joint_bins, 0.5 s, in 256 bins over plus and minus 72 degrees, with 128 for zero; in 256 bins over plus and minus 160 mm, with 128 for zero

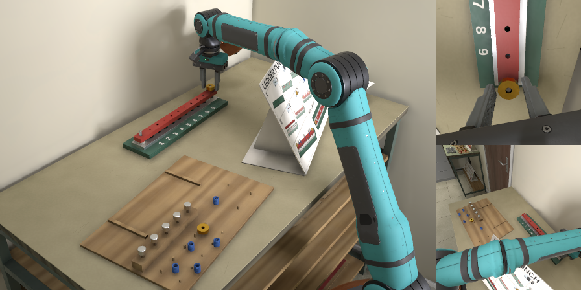R joints 15 25 71 0 83 59, 879 -216 73, 0 0 -100, 96 28 0, 38. Base. Camera -143 1001 878, 53 -65 -55, -78 -63 0

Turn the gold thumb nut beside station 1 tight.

128 128 127 129 129 70 0 128 128 128
